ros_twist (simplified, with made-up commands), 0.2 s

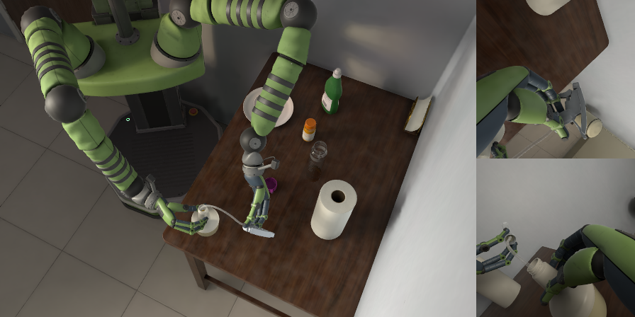R 640 202 106, 3 96 -27, 100 -1 6, 36, tips 15 14 148, 23 64 145, 6 65 144. L 736 342 206, 86 -45 -23, 0 -46 89, 26, tips 15 -23 147, 24 -62 143, 5 -65 144. Camera 1227 278 1487, -49 4 -87, 13 99 -3

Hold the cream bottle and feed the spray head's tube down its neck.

right_twist: {linear: {x: 0.000, y: 0.000, z: 0.000}, angular: {x: 0.00, y: 0.00, z: 0.00}}
right_gripper: {position: 0.021}
right_thumb: {thumb_x: 0.000, thumb_y: 0.000, thumb_z: 0.000}
right_index: {index_x: 0.000, index_y: 0.000, index_z: 0.000}
right_middle: {middle_x: 0.000, middle_y: 0.000, middle_z: 0.000}
left_twist: {linear: {x: 0.003, y: -0.066, z: 0.047}, angular: {x: 0.52, y: -0.19, z: -0.19}}
left_gripper: {position: 0.011}
left_thumb: {thumb_x: 0.000, thumb_y: 0.000, thumb_z: 0.000}
left_index: {index_x: 0.000, index_y: 0.000, index_z: 0.000}
left_middle: {middle_x: 0.000, middle_y: 0.000, middle_z: 0.000}
